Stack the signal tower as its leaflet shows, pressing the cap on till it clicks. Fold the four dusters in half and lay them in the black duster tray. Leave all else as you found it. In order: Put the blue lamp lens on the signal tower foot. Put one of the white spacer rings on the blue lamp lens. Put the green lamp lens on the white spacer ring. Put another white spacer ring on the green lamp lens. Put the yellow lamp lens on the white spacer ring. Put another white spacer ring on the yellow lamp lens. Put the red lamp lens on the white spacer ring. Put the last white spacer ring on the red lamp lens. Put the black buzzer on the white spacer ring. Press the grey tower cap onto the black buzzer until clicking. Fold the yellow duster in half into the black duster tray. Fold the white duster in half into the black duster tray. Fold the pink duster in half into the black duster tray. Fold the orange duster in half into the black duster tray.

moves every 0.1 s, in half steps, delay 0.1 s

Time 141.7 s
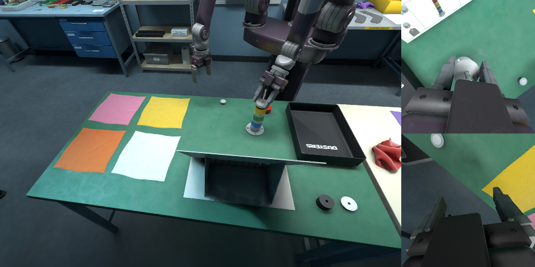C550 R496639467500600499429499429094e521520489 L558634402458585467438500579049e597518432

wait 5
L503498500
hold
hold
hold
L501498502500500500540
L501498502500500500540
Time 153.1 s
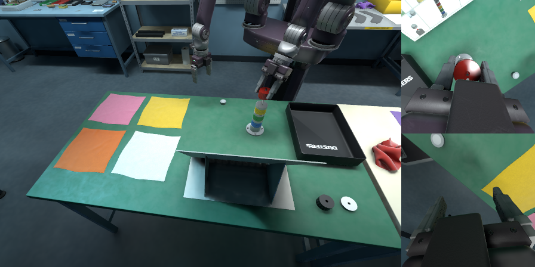C550 R496639467500600499429500429094e522521489 L558621402463588471438500579049e605508438

L501522502
L501534502
L503538500
L501532502
L501522502
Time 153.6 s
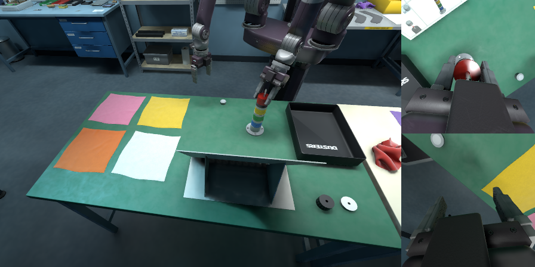C550 R496639467500600499429500429094e522521489 L558629402463588471438500579049e600512435

L501510502
hold
hold
L503498500500500500525
hold
hold
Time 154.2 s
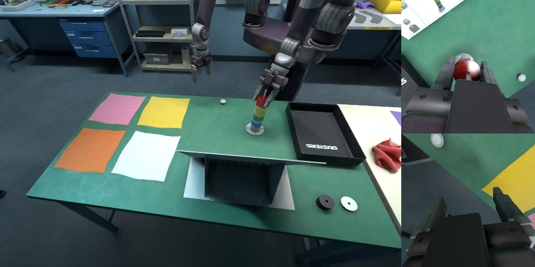C550 R496639467500600499429500429094e522521489 L558632402463588471438500579057e599515433

hold
L504498505
L519498515
L536496529
L550494539
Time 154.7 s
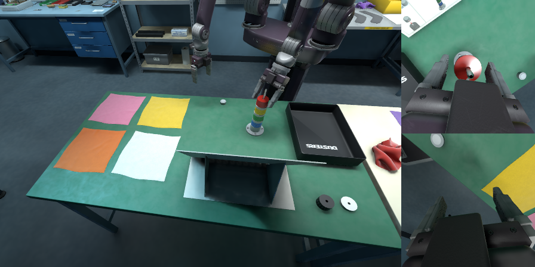C550 R496639467500600499429500429094e522521489 L561631404463588471438500579074e599514434

L553494539
L537498518500498500500
L520502496500494500500
L519502473500488500500
L526500456500484500500
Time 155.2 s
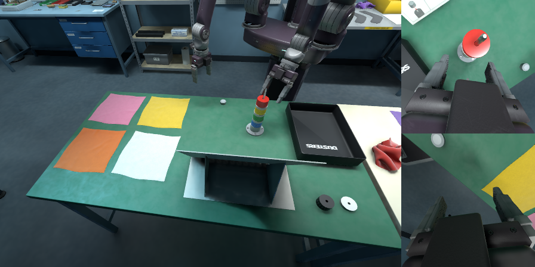C550 R496639467500600499429500429094e522521489 L570631408463588470436500577074e604512436

L536500444500478500500
L546500434497472500500
L550502417494468502500
L560506416496466501500
L571506420497466500500
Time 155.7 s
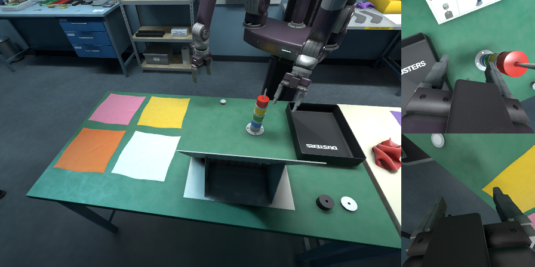C550 R496639467500600499429499429094e522521489 L582632391471588462420500561074e609513428

L580504425497466500500
L587502429497466500500
L587504432497466500500
L582506436497468500500
L576508441497472500500
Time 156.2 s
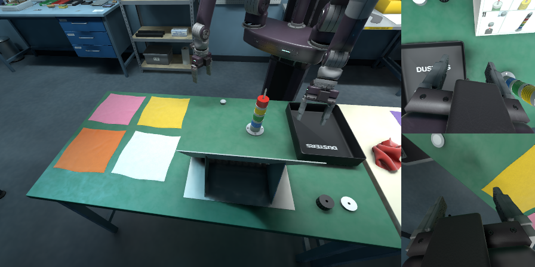C550 R496639467500600499429499429094e522521489 L603634371483587454406499534074e619516418

L566506448496476498500
L554506453497482497500
L540510457499486498500
L530512458499490498500
L524516455499490498500
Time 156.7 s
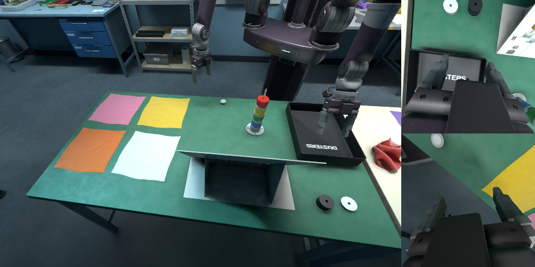C550 R496639467500600499429499429094e522521489 L617637358491587451402500517074e626520410

L522520452500492500500
L523524448500492500500
L522526443497492500500
L522530441497494500500
L521534439500494500500
